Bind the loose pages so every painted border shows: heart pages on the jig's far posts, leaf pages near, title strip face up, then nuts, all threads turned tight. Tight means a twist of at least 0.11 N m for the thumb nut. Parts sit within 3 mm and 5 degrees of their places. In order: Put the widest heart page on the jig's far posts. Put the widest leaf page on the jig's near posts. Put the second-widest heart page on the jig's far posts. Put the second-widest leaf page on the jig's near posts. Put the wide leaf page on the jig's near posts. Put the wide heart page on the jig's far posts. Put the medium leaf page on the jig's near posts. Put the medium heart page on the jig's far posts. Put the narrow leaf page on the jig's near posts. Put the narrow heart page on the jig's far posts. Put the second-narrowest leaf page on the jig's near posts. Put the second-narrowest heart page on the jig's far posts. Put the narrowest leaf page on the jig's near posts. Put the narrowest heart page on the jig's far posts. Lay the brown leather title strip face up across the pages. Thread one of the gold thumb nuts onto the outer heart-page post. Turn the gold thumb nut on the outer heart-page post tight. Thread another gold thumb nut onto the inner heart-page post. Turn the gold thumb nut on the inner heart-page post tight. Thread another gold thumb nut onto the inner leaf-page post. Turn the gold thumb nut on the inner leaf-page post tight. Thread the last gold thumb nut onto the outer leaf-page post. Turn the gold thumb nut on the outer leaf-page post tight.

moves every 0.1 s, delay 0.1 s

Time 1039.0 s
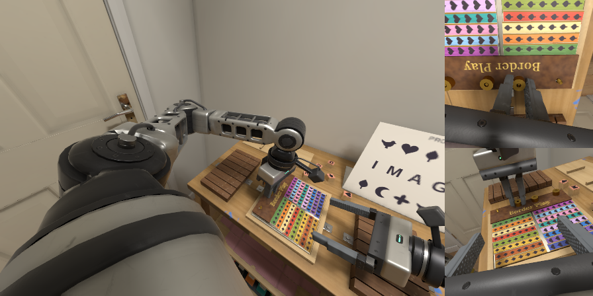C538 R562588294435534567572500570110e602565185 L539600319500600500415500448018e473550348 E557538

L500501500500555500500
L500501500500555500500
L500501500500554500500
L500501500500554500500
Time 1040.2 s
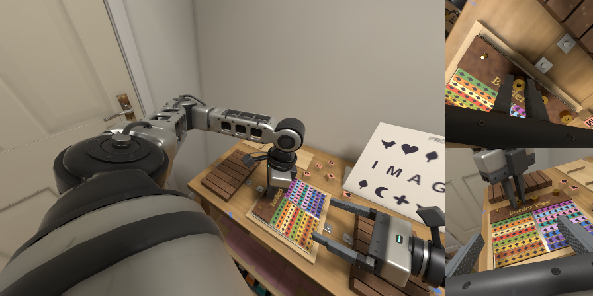C538 R562588294435534567572500570110e602565185 L539600319500600500522500597018e473547348 E557538

hold
L500501500500499500510
L500501500500499500508
hold
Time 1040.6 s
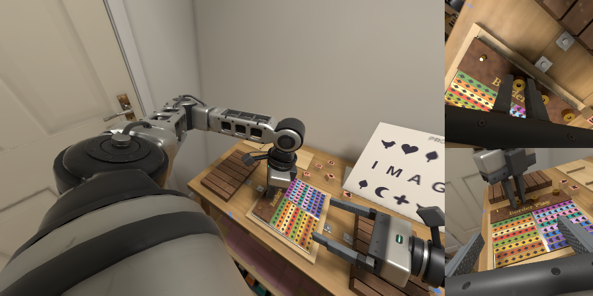C538 R562588294435534567572500570110e602565185 L538600319500600500524500597026e473547348 E557538

hold
L501500500500496500500
L501500500500477500500
L500500500500457500500
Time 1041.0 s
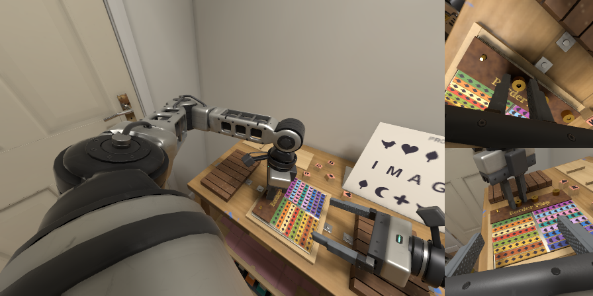C538 R562588294435534567572500570110e602565185 L539600319500600500522500598026e473547348 E557538

L500500500500447500500
L500499500500445500500
L500500500500445500500e500500500
L500500500500445500500
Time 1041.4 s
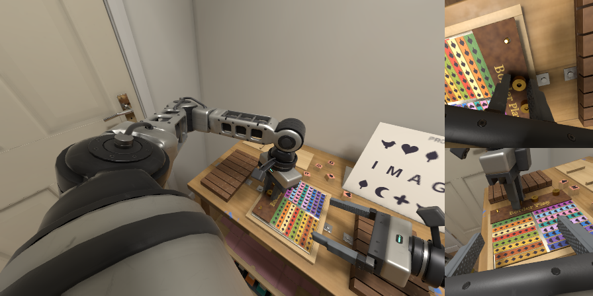C538 R562588294435534567572500570110e602565185 L539600318500600500450500587026e473549348 E557538

L500500500500445500500
L500500500500446500500
L500500500500446500500
L500500500500445500500
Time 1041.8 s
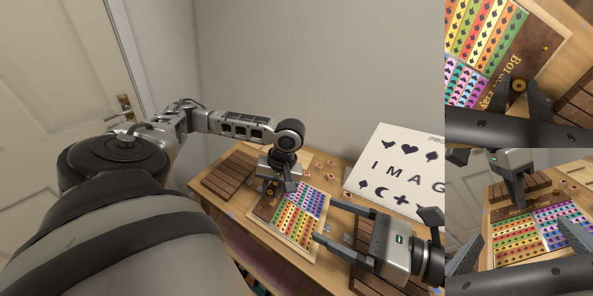C538 R562589294435534567572500570110e602565185 L539600319500600500402500522026e473550348 E557538

L500500500500445500500
L500500500500445500500e501500500
L500500500500445500500
L500500500500446500500
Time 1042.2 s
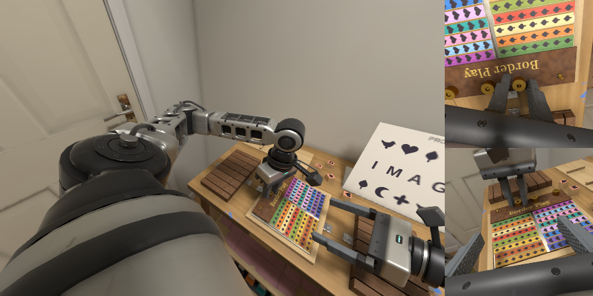C538 R562588294435534567572500570110e602565185 L539600318500600500418500442026e473551347 E557538

L500500500500446500500
L500500500500445500500
L500500500500445500500
L500500500500445500500
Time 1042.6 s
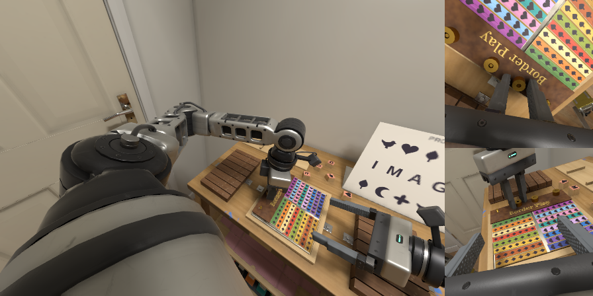C538 R562588294435534567572500570110e602565185 L539600319500600500487500401026e473552347 E557538

L500500500500445500500e500501500
L500500500500446500500
L500500500500446500500
L500500500500445500500
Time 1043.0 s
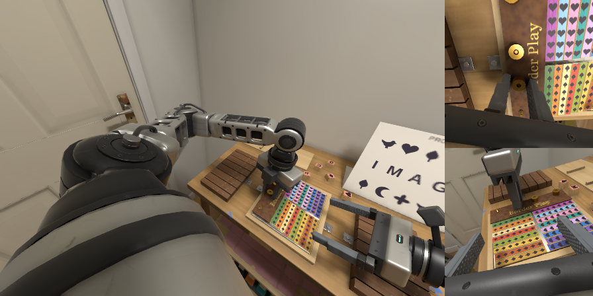C538 R562588294435534567572500570110e602565185 L539600319500600500565500424026e473553347 E557538

L500500500500445500500
L500500500500445500500
L500500500500445500500
L500500500500446500500e499500500
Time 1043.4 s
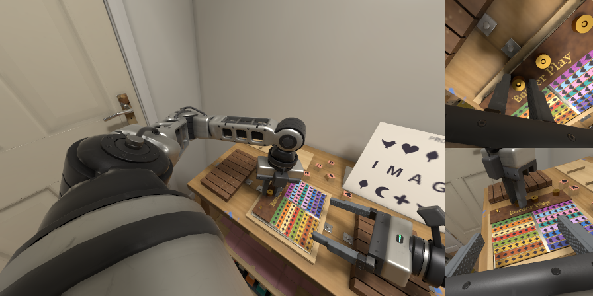C538 R562588294435534567572500570110e602565185 L539600318500600500600500497026e473556346 E557538

L500500500500446500500
L500500500500449500500
L500500500500468500500
L500500500
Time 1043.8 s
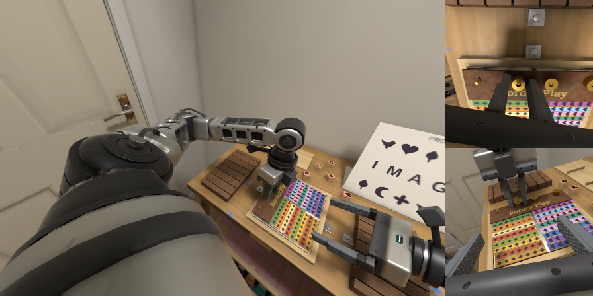C538 R562588294435534567572500570110e602565185 L539600318500600500571501570026e473557346 E557538

hold
L500500500500500500500
hold
L500500500500500500486
hold
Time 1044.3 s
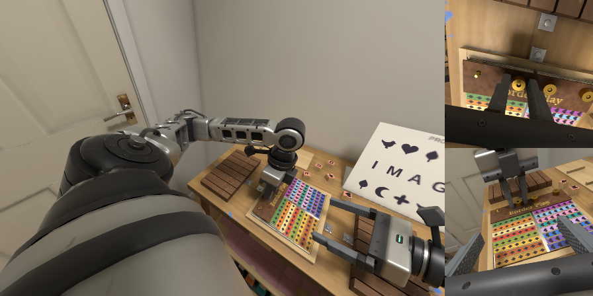C538 R562588294435534567572500570110e602565185 L539600319500600500564501577026e473557346 E557538

hold
hold
L500500500500504499500
L500500500500523499500
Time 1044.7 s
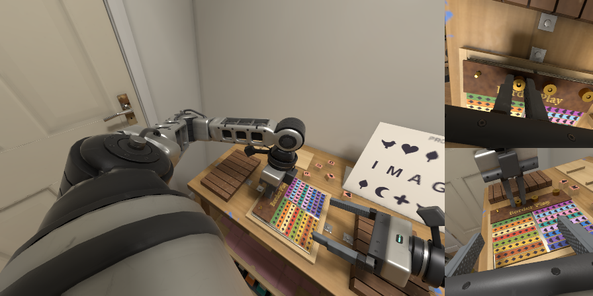C538 R562588294435534567572500570110e602565185 L539600319500600500564501577017e473557346 E557538

L500500500500543500500
L500500500500553500500
L500500500500555500500
L500500500500555500500
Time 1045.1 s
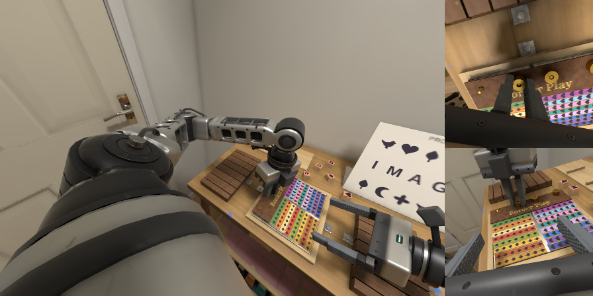C538 R562588294435534567572500570110e602565185 L539600318500600500591500542017e473556346 E557538

L500500500500554500500
L500500500500554500500
L500500500500555500500e500493502
L500500500500555500500
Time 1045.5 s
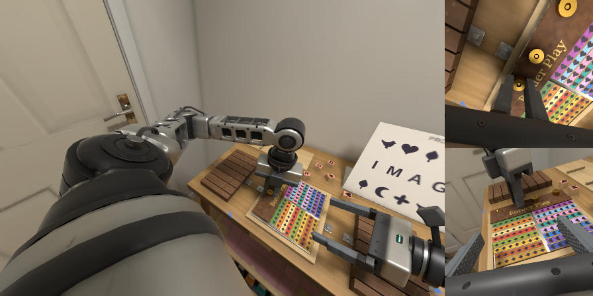C538 R562588294435534567572500570110e602565185 L539600319500600500588500452017e473555346 E557538

L500500500500555500500
L500500500500555500500
L500500500500554500500
L500500500500554500500
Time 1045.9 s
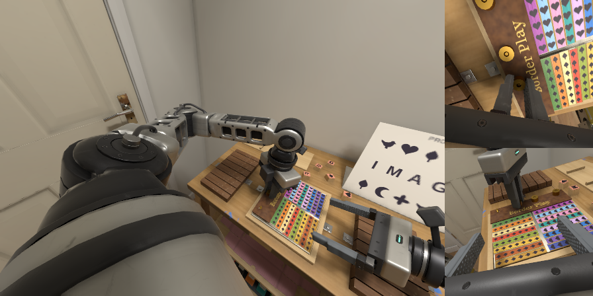C538 R562588294435534567572500570110e602565185 L539600319500600500523500403017e473553347 E557538

L500500500500555500500
L500500500500555500500
L500500500500555500500
L500500500500555500500e499494502
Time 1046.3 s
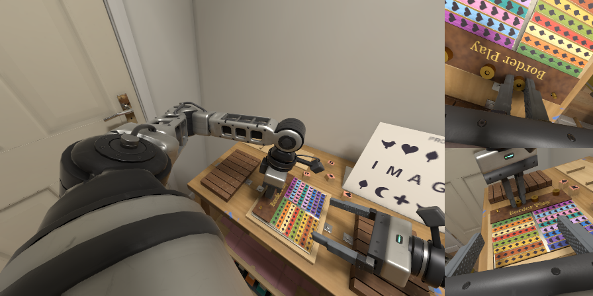C538 R562588294435534567572500570110e602565185 L539600319500600500453500412017e473552347 E557538

L500500500500555500500
L500500500500554500500
L500500500500554500500
L500500500500555500500
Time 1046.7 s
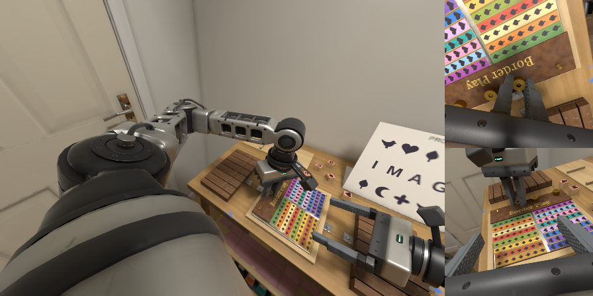C538 R562588294435534567572500570110e602565185 L539600318500600500401500486017e473550348 E557538

L500500500500555500500
L500500500500555500500
L500500500500555500500
L500500500500554500500e501494501
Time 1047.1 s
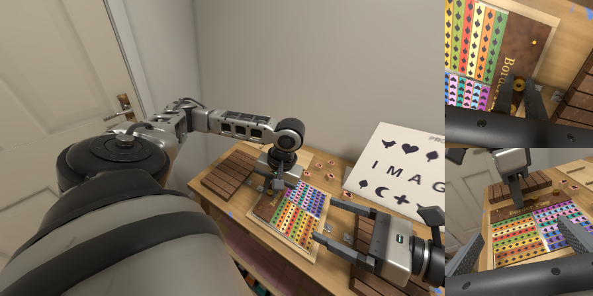C538 R562588294435534567572500570110e602565185 L539600318500600500423500564017e473549348 E557538

L500500500500554501500
L500501500500555500500
L500501500500551500500
L500500500500532500500
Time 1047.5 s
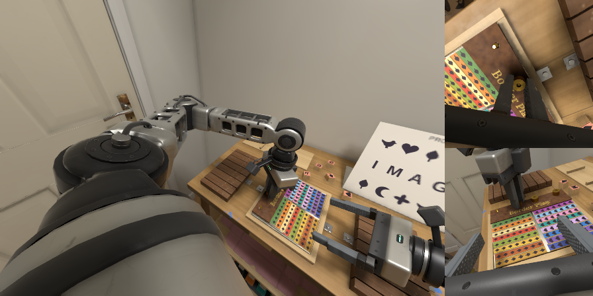C538 R562588294435534567572500570110e602565185 L539600319500600500495500600017e473547348 E557538

hold
hold
L500500500500500500500
L500500500500500500510
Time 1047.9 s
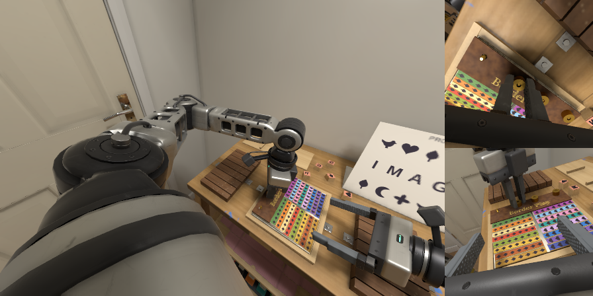C538 R562588294435534567572500570110e602565185 L539600319500600500523500597017e473547348 E557538

L500500500500500500509
hold
hold
L500500500500496500500
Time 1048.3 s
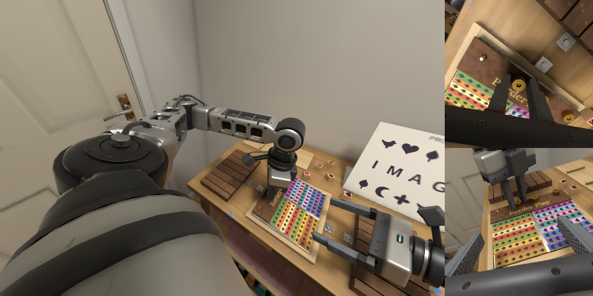C538 R562588294435534567572500570110e602565185 L539600319500600500523500597026e473547348 E557538

L500500500500477500500
L500500500500457500500
L500501500500447500500
L500500500500445500500
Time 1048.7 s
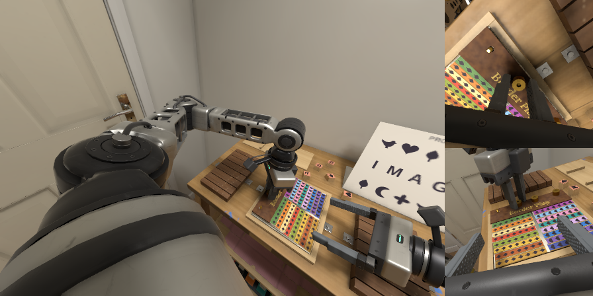C538 R562588294435534567572500570110e602565185 L539600319500600500499500600026e473547348 E557538

L500500500500445500500e500500500
L500500500500446500500
L500500500500446500500
L500500500500445500500
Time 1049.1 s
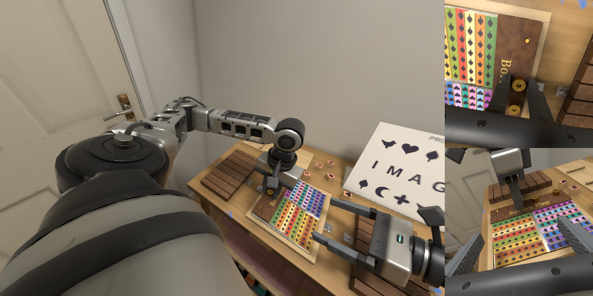C538 R562588294435534567572500570110e602565185 L539600319500600500419500559026e473548348 E557538

L500500500500445500500
L500500500500446500500
L500500500500446500500
L500500500500445501500e501500500
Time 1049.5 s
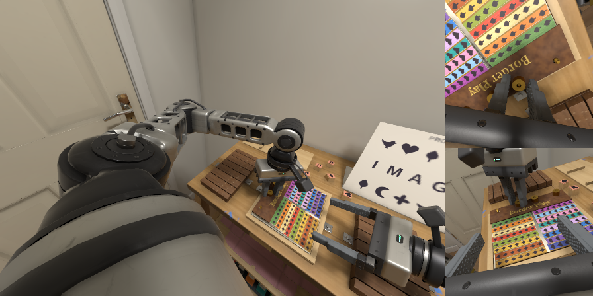C538 R562588294435534567572500570110e602565185 L539600319500600500402500481026e472550347 E557538

L500500500500445500500
L500500500500446500500
L500500500500446500500
L500500500500445500500
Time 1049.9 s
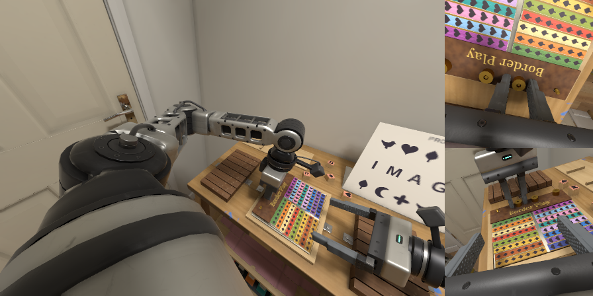C538 R562588294435534567572500570110e602565185 L539601318500600500448500415026e473551347 E557538

L500500500500445500500
L500500500500445500500
L500500500500446500500e500501500
L500500500500446500500
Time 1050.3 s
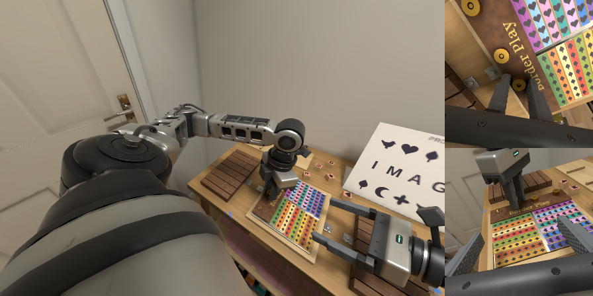C538 R562588294435534567572500570110e602565185 L539600319500600500529500404026e473553347 E557538

L500500500500445500500
L500500500500445500500
L500500500500446500500
L500500500500446500500
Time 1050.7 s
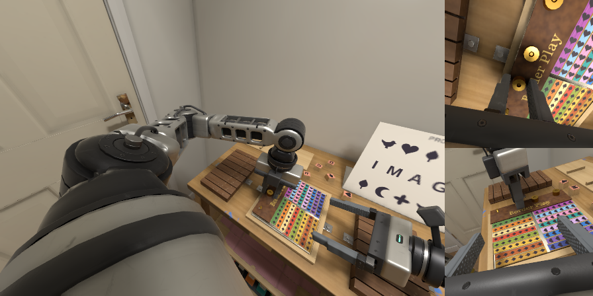C538 R562588294435534567572500570110e602565185 L539600319500600500590500456026e473554346 E557538

L500500500500445500500
L500500500500445500500e501501499
L500500500500445500500
L500500500500449500500
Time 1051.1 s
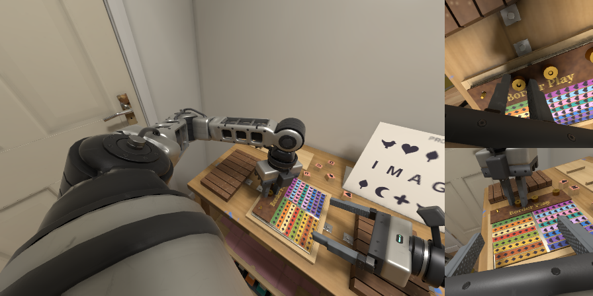C538 R562588294435534567572500570110e602565185 L539600318500600500593500537026e473556346 E557538

L500500500500469500500
L500500500500489500500
hold
hold
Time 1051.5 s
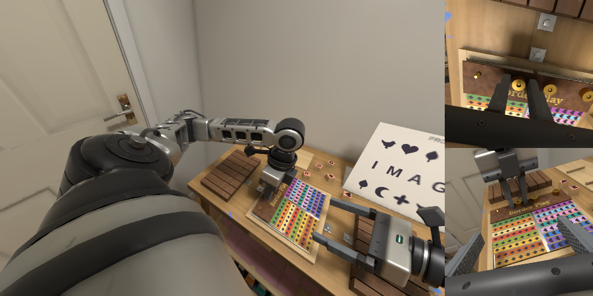C538 R562588294435534567572500570110e602565185 L539600319500600500564501577026e473557345 E557538

L500500500500501500486
hold
hold
hold
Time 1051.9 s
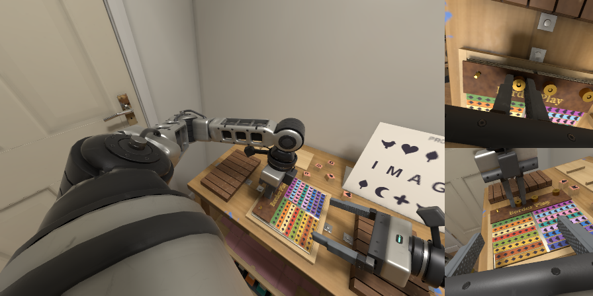C538 R562588294435534567572500570110e602565185 L539600319500600500565500576018e473557345 E557538

L500500500500504500500
L500500500500523500500
L500500500500543500500
L500500500500553500500
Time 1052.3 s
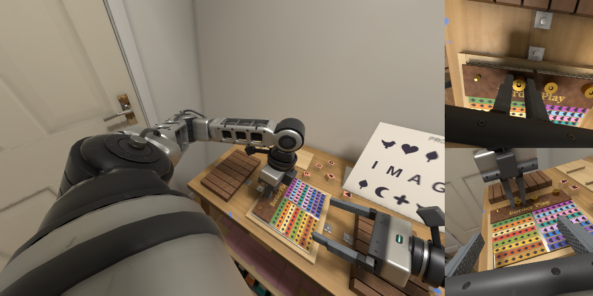C538 R562588294435534567572500570110e602565185 L539600319500600500575500566018e473557345 E557538

L500500500500555500500
L500500500500555500500
L500500500500554500500e500494502
L500500500500554500500
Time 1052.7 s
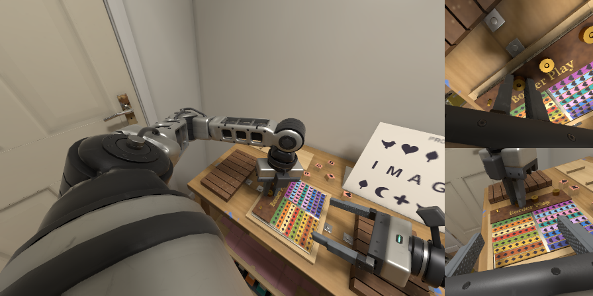C538 R562588294435534567572500570110e602565185 L539600319500600500599500490018e473556346 E557538

L500500500500555500500
L500500500499555500500
L500500500499555500500
L500500500500555500500
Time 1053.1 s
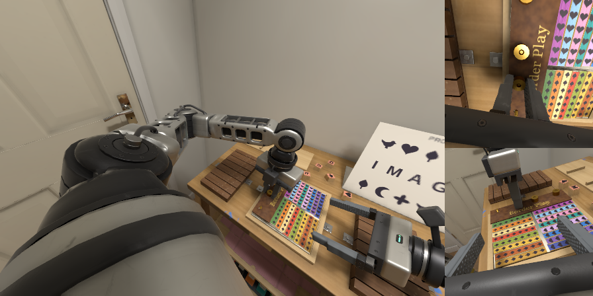C538 R562588294435534567572500570110e602565185 L539600319500600500560500420018e473554347 E557538

L500500500500554500500
L500500500500554500500e500493502
L500500500500555500500
L500500500500555500500
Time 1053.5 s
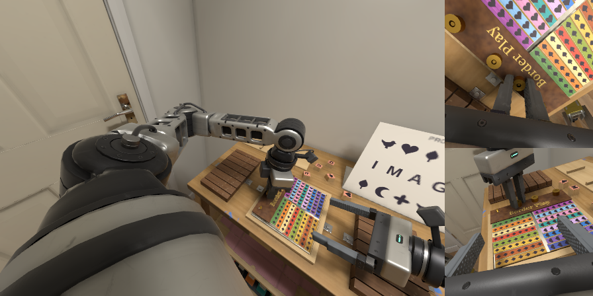C538 R562588294435534567572500570110e602565185 L539600318500600500481500402018e473552347 E557538

L500500500500555500500
L500500500500555500500
L500500500500554500500
L500500500500554500500
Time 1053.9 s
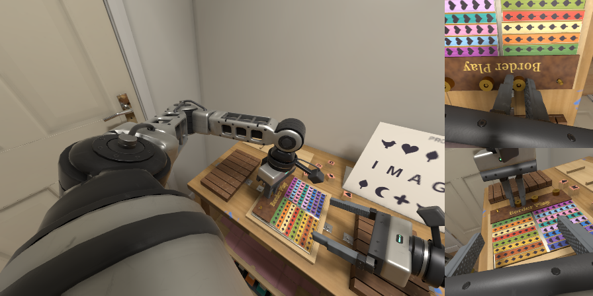C538 R562588294435534567572500570110e602565185 L539600318500600500415500448018e473550347 E557538

L500500500500555500500
L500500500500555500500
L500500500500555500500e500494501
L500500500499555500500
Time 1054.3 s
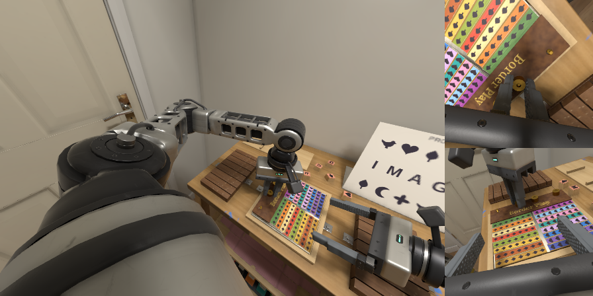C538 R562588294435534567572500570110e602565185 L539600318500600500404500528018e473550348 E557538

L500500500499554500500
L500500500500554500500
L500501500500555500500
L500501500500555500500
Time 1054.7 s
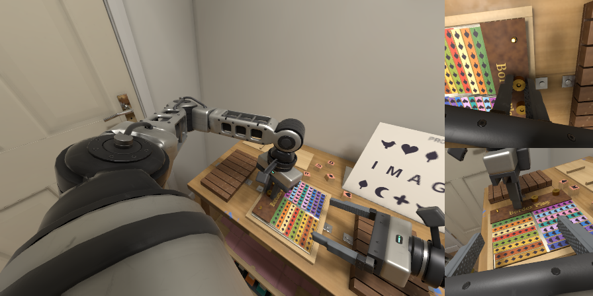C538 R562589294435534567572500570110e602565185 L539601318500600500455500590018e473548348 E557538

L500501500500551500500
L500500500500532500500
hold
hold
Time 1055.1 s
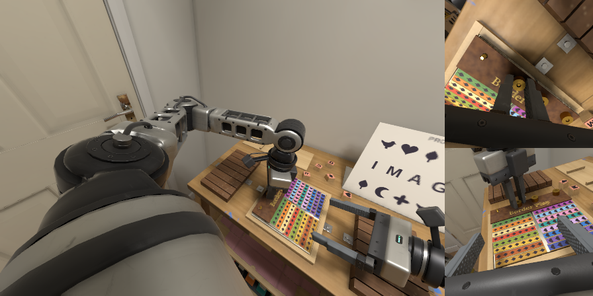C538 R562589294435534567572500570110e602565185 L539601318500600500523500597018e473548348 E557538

L500500500500500500500
hold
L500500500500500500510
L500500500500500500508
hold
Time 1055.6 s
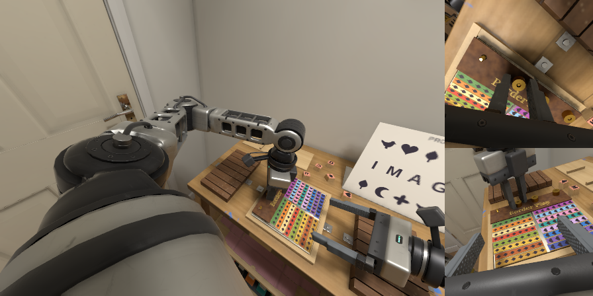C538 R562588294435534567572500570110e602565185 L539601318500600500524500597028e473548348 E557538

hold
L500500500500496500500
L500500500500477500500
L500500500500456500500e501499500
